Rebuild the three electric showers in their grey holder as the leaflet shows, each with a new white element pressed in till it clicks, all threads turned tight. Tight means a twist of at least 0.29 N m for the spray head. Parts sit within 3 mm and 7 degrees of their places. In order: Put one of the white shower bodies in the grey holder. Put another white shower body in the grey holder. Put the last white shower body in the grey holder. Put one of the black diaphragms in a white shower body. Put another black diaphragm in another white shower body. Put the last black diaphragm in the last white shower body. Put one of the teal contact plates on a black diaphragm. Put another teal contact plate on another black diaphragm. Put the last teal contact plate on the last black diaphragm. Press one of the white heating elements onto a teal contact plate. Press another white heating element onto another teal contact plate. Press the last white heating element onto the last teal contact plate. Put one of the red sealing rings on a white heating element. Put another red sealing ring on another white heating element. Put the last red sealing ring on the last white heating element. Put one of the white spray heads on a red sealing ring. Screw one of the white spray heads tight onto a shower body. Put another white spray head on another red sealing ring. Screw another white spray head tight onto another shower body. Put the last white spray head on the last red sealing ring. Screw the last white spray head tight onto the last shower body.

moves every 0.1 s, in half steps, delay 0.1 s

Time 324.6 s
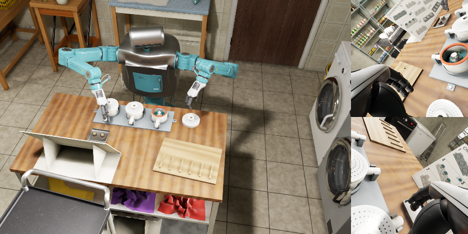C545 R402829591500600500533500406084t517499625i521598625m504598625e341789662 L528814588500600500558500581052t515487624i521420625m504419625e588803649

R522510570t495499500
R545510559t496497499
R564510533t498496499e518482480
R575510509t500494499e538472459
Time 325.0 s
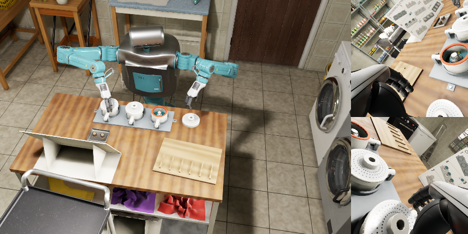C545 R409829602500600500534500406082t511501625i521598625m504598625e339789665 L528814588500600500558500581052t515487624i521420625m504419625e588803649

R570510478t503494499
R559508455t505496500
R532506434t506499501
R505504423t506502501
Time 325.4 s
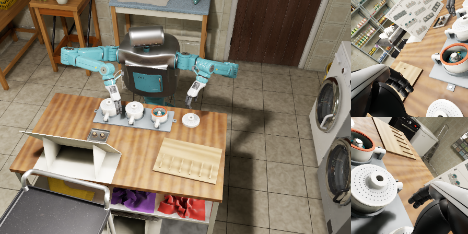C545 R422830596499600501534501406092t511491623i521598625m504598625e348784655 L528814588500600500558500581052t515487624i521420625m504419625e588803649

R475502429t505505502
R450504442t503507502
R430504466t501507501e472514522
R422504493t498507501
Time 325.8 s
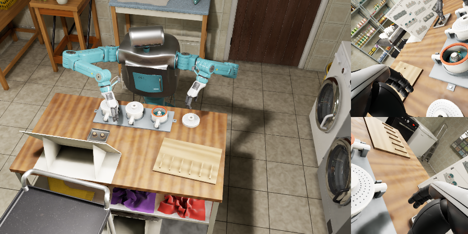C545 R414830582500600501534501406091t519492624i521598625m504598625e350787652 L528814588500600500558500581052t515487624i521420625m504419625e588803649

R428506523t497507501
R441506548t495505501
R465508566t495505501
R491508575t494503500
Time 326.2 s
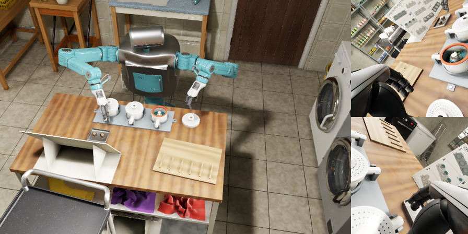C545 R403830591500600500534500406085t518498625i521598625m504598625e340790662 L528814588500600500558500581052t515487624i521420625m504419625e588803649

R520510571t494501500e483498531
R545510559t495499499e500488507
R564512533t497496499e521480478
R575512509t500494499
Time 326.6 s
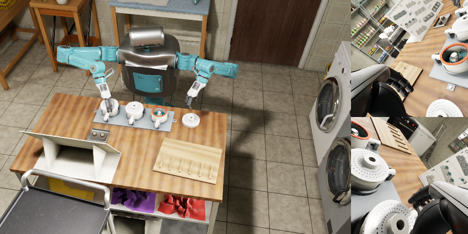C545 R411830602500600500534501406083t510501625i521598625m504598625e341787664 L528814588500600500558500581052t515487624i521420625m504419625e588803649

R570510478t503494499
R557508453t506496500
R532506434t507499500
R506504425t506501501
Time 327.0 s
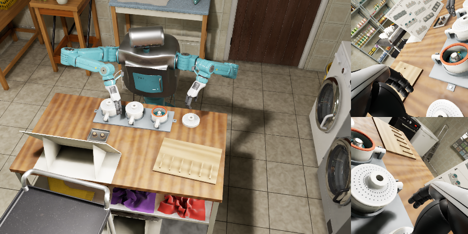C545 R422831594499600501534501406092t513491623i521598625m504598625e350785652 L528814588500600500558500581052t515487624i521420625m504419625e588803649

R475504429t505504501e509510484
R450504442e492510503
R431504467t500506502
R422504493t498506502
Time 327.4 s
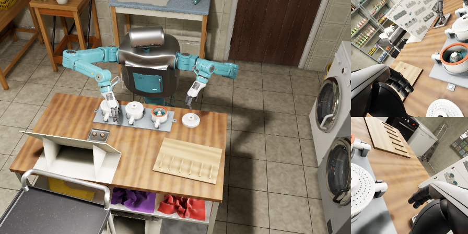C545 R414831582500600501534501406091t519492624i521598625m504598625e350787652 L528814588500600500558500581052t515487624i521420625m504419625e588803649

R427506524t497506501
R438506548t496506501
R465508566t495505500
R491508575t494503500
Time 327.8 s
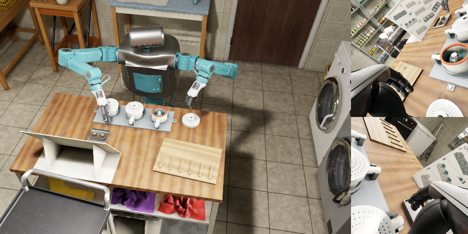C545 R402830591500600500534500406086t519498625i521598625m504598625e340790662 L528814588500600500558500581052t515487624i521420625m504419625e588803649

R522502567t494501500e486492529
R543496551t495499500
R535494529t497497500
R515494511t500497500
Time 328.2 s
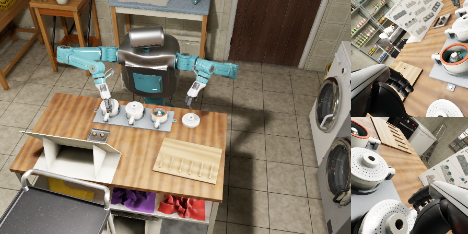C545 R408830601500600500534500406084t513499625i521598625m504598625e339789665 L528814588500600500558500581052t515487624i521420625m504419625e588803649

Rt502497499
hold
R498500501500496500500t502500500i500497500m500497500
R495498511500484500500t501506500i500491500m500492500
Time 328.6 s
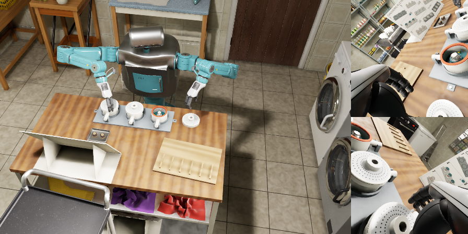C545 R409829602500600500535500406087t514496624i521598625m504598625e339788665 L528814588500600500558500581052t515487624i521420625m504419625e588803649

R494498519500468500500t501512500i500488500m500488500
R494500516500440500500i500488500m500488500
R497500507502418499500t500510500i500488500m500488500
R499500498502410499500t500510500i500495500m500495500
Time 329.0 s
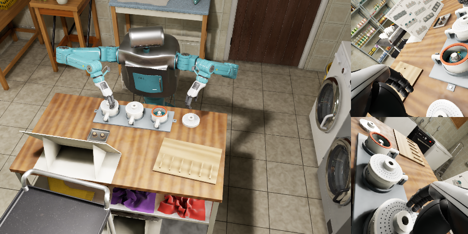C545 R408829605499600500562500422063t515507624i521585625m504586625e337792668 L528814588500600500558500581052t515487624i521420625m504419625e588803649

R501500497500408500500t500504500i500495500m500495500e513520466
R500500500500406500500t500503500m500497500
R500500500500406500500t500499500i500499500m500499500
R502502499500406500500t500510499i500493499m500496499e539512441
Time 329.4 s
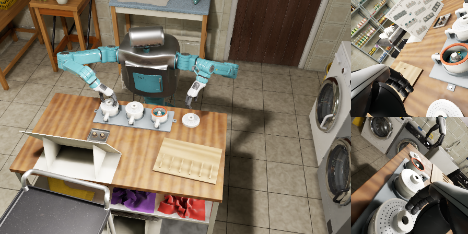C545 R408829605500600501599500486051t515513625i521579625m504579626e341798658 L528814588500600500558500581052t515487624i521420625m504419625e588803649

R502502499500406500500t500501500i500499500m500499500
R500502500500406500500t500508499i500495499m500496499
R500502500500412500500t500498500i500503500m500501500e558500443
R500502500498444501500
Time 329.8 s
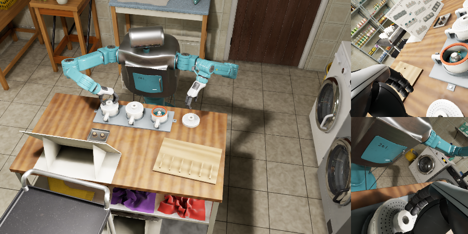C545 R408829605501600501586499551042t515519624i521575625m504577625e352799645 L528814588500600500558500581052t515487624i521420625m504419625e588803649

hold
hold
Rt500503500i500498500m500498500
Rt500509500i500492500m500492500
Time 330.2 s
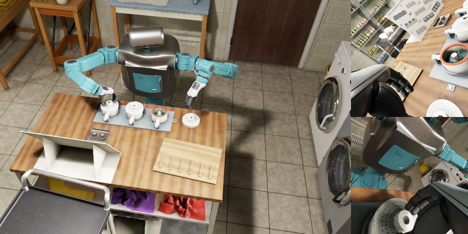C545 R408829605501600500581500559047t515516624i521578625m504578625e354799644 L528814588500600500558500581052t515487624i521420625m504419625e588803649

Rt500512500i500489500m500489500
Rt500511500i500489500m500489500
Rt500502500i500499500m500501500
Rt501515496i499491498m500499499
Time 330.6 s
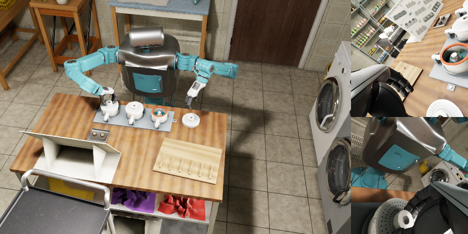C545 R408829605500600500581500558030t515524625i521570626m504569625e354799644 L528814588500600500558500581052t515487624i521420625m504419625e588803649

Rt503529489i499483494m500495497
Rt504534485i499478492m501490496
Rt504532486i499477492
Rt504534486i499473491m501488496
hold
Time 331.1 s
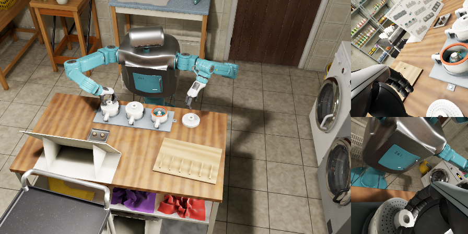C545 R408829604500600500581500558027t515528623i521571625m504569624e354799644 L528814588500600500558500581052t515487624i521420625m504419625e588803649

hold
Rt504529490i500479494m500491498
R500500500500502500500t503525492i500482495m500493498
R500502500500522500500
R500504500500542500500
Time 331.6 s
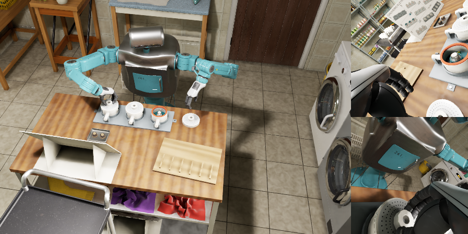C545 R408829604500600500581500558027t515527624i521570625m504568625e354799644 L528814588500600500558500581052t515487624i521420625m504419625e588803649

R500506500500552500500t504527491i499481495
R500506500500554500500t505531488i498478493m500492497
R500508500500554500500t506534486i498476492m501490497e466496538
R499510498500554500500t507536485i498475491e469494539
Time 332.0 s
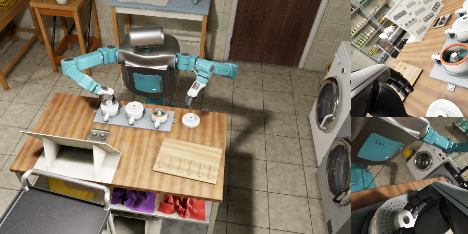C545 R408829605500600500596500527027t514526624i522569625m504568624e347799650 L528814588500600500558500581052t515487624i521420625m504419625e588803649

R499508498500554500500e470496540
R499508498500554500500e473496538
R502510499500554500500e478492535
R502510499502554499500
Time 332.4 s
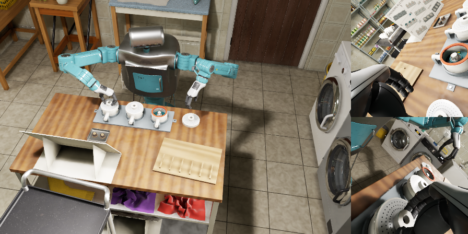C545 R408830605500600500599500483027t515527624i521569625m504567624e340797660 L528814588500600500558500581052t515487624i521420625m504419625e588803649

R500508500502554499500
R499508498500554500500
R500508500500554500500
R500508500500554500500
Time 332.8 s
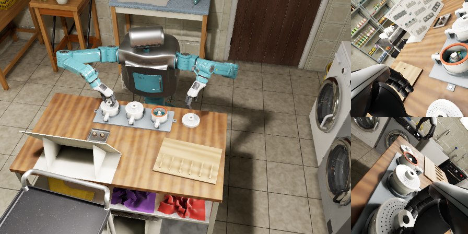C545 R408830605500600500585500447026t515527624i521569625m504567624e337795666 L528814588500600500558500581052t515487624i521420625m504419625e588803649

R501508497500554500500
R501510497501554502500e502478510
R501508497501554502500
R499508498500554500500
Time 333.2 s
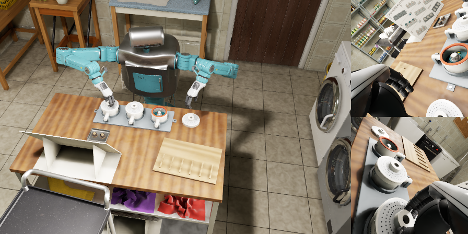C545 R408830605500600500558500418027t515526624i521569625m504567624e337791668 L528814588500600500558500581052t515487624i521420625m504419625e588803649

R499508498500554500500
R501508497500556500500
R501508497501556502500e521472481
R499508498501554502500e524472478
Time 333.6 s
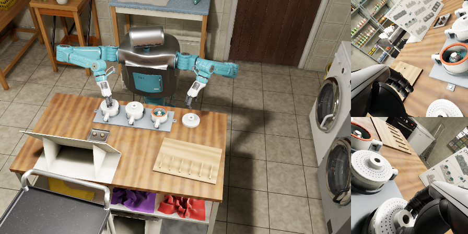C545 R408830605501600500522500402027t515526624i521569625m504567624e340786666 L528814588500600500558500581052t515487624i521420625m504419625e588803649

R499508498501554502500e529470475
R499508498500556500500e534470472
R499508498500556500500
R498508497501552502500
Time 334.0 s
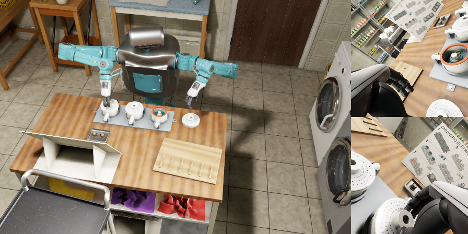C545 R408830605501600500483500401026t513527624i521569625m504567625e346780661 L528814588500600500558500581052t515487624i521420625m504419625e588803649

R498508497501534502500t510536484
R499500498500496500500
hold
R497502499
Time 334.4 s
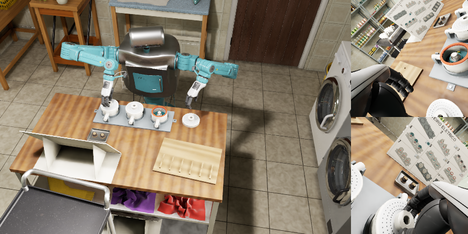C545 R408830605501600500471500404026t511527624i522569625m505568625e348779659 L528814588500600500558500581052t515487624i521420625m504419625e588803649

Rt512536484m500490496
hold
Rt510531488i499479493m500491497
Rt504514497i499491498m500496499
Rt499500500i500501500m500501500
Rt500499500
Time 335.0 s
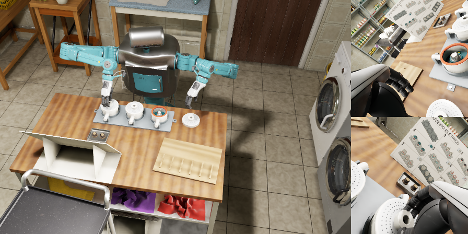C545 R408830605501600500472500404027t512526624i522569625m504568625e347779660 L528814588500600500558500581052t515487624i521420625m504419625e588803649

Rt500499500i499502500m500502500
Rt501499500i500502500m500502500
Rt501496500i500504500m500505500
Rt502489500i500510500m500510500
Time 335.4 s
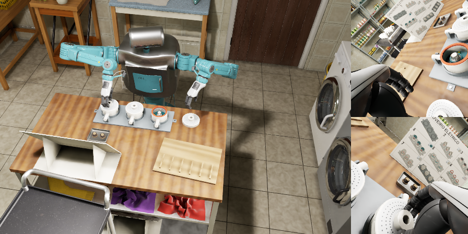C545 R408830605501600500471500404034t512523624i522572625m504571625e348779659 L528814588500600500558500581052t515487624i521420625m504419625e588803649

Rt503490500i499508500m500507500
Rt502494500i499504500
Rt502499500i499499500
R501498497500488500500
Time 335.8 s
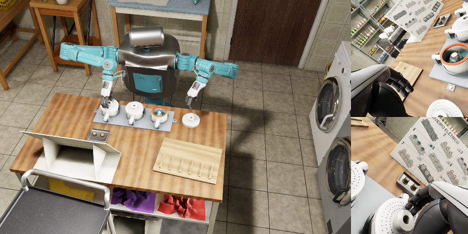C545 R408830605501600500471500404049t514514624i521579625m504578625e348779659 L528814588500600500558500581052t515487624i521420625m504419625e588803649

R501498497500470500500i500499500
R497498499501442502500
R497500499501414502500e452544540
R499500498500400500500
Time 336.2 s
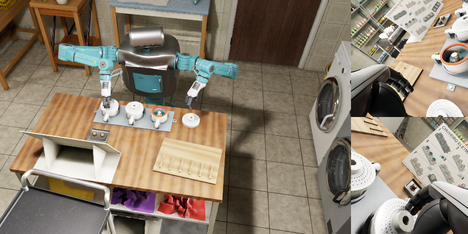C545 R408829604500600501502501400048t515515624i521578625m504578625e344783662 L528814588500600500558500581052t515487624i521420625m504419625e588803649

R500500500499398498500
R500500500499398498500e481540508
R499500498499398498500
R499500498500396500500
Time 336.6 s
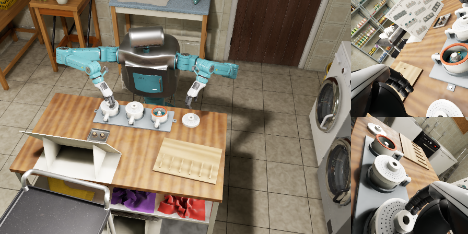C545 R408829604500600500569500428048t515515624i521578625m504578625e337792667 L528814588500600500558500581052t515487624i521420625m504419625e588803649

R499500498500394500500e521522454
R500500500500394500500
R500500500500394500500
R502502499500392500500e560506425
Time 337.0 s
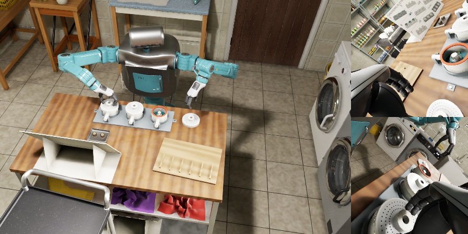C545 R407829604500600500600500496048t515515624i521578625m504578625e341798659 L528814588500600500558500581052t515487624i521420625m504419625e588803649

R502504499500392500500
R501502502498420501500
R501502502499462503500
hold
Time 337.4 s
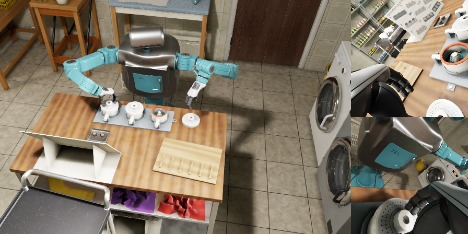C545 R408830604501600500582499557048t515515624i521578625m504578625e352799645 L528814588500600500558500581052t515487624i521420625m504419625e588803649

Rt500501500
Rt500506500i500494500m500495500
Rt500512500i500488500m500489500
R500500500500500500500i500488500m500489500
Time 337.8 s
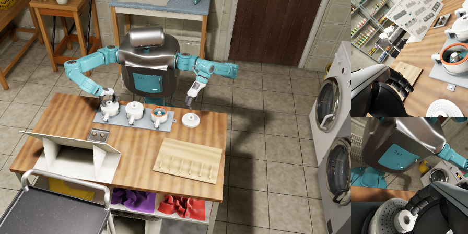C545 R408830604500600500582500558039t515519624i521573625m504574625e354799644 L528814588500600500558500581052t515487624i521420625m504419625e588803649

Rt500510500i500495500m500491500
Rt500498500i500501499
Rt501508498i500493498m500499499
Rt502522493i499483495m500494497
Rt503527491i499480495m500493497
hold
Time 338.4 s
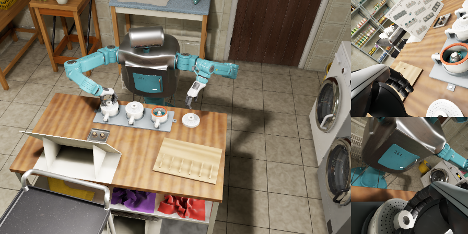C545 R408830604500600500581500558027t515525624i521569625m504567624e354799644 L528814588500600500558500581052t515487624i521420625m504419625e588803649

Rt503526491i499480494m501492497
Rt503527491
Ri499479493
Rt503528490m500491497
R500500500500514500500t503529490i499478493
R500502500500536500500t503530489
R499504498500550500500t504532488i499476492m501490497e465496534
